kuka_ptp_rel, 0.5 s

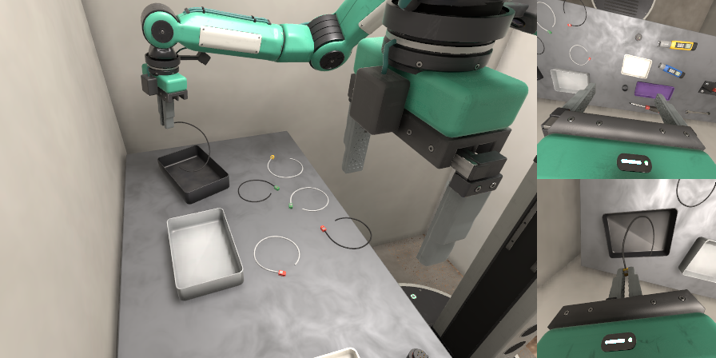R joints 31 28 -11 74 29 -96 -24, 661 -441 987, 11 -3 -99, -43 90 -7, 8. L joints 73 36 -79 117 78 -97 79, 480 111 1164, 0 0 -100, 0 100 0, 110. Torso joints 866. Camera 648 285 1350, -25 -75 -61, -95 30 1

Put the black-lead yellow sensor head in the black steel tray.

R: PTP_REL {A1 -1.35, A2 -2.52, A3 -1.73, A4 -9.98, A5 -2.17, A6 10.62, A7 -1.66}
R: GRIP(5.2)
